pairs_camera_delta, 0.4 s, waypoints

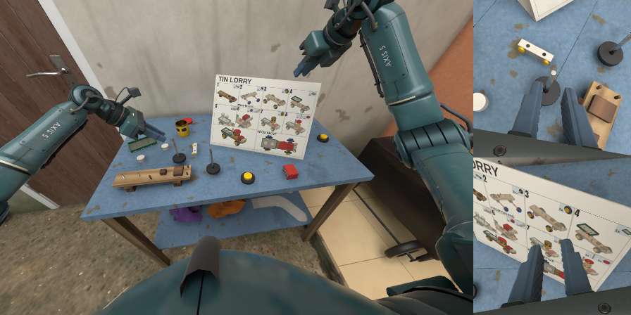R 202 -267 490, -23 15 96, 93 -25 26, 20. L -267 -76 560, 58 35 74, 44 63 -64, 21. Base. Head -9 43. Camera 468, 0 -73 -69

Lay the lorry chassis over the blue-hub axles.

R: position x=+0 y=+0 z=+0 rotation rx=-0.1 ry=-0.4 rz=-0.5 | L: position x=-1 y=+23 z=-25 rotation rx=+9.4 ry=+3.1 rz=+28.2 grip=+14
